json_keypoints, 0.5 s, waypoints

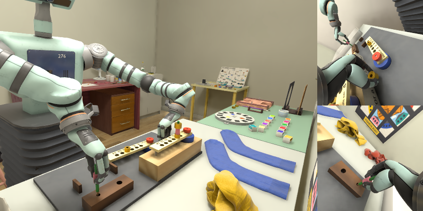R 590 -162 91, 0 2 -100, 100 -9 -1, 9, tips 13 29 104, 20 51 105, 5 51 105. L 560 173 49, 0 0 -100, 6 100 0, 11, tips 13 -23 104, 13 -55 105, 6 -37 55. Camera 923 -402 369, -55 80 -25, 82 58 4
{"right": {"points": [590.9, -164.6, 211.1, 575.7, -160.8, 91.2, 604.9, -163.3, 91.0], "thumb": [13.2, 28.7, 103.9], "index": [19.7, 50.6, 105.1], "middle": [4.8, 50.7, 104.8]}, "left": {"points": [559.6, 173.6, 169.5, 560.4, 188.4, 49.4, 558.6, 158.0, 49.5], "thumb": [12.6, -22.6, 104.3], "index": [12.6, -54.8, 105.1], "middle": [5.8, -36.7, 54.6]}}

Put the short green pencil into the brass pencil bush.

{"right": {"points": [567.1, -114.1, 245.9, 556.4, -110.7, 126.0, 576.3, -112.4, 125.8], "thumb": [13.2, 35.7, 101.9], "index": [19.4, 46.9, 104.0], "middle": [4.8, 46.6, 103.5]}, "left": {"points": [532.8, 158.2, 247.1, 530.8, 167.1, 127.0, 534.8, 147.5, 127.2], "thumb": [14.6, -33.6, 101.3], "index": [14.6, -44.8, 102.1], "middle": [5.8, -37.2, 53.3]}}
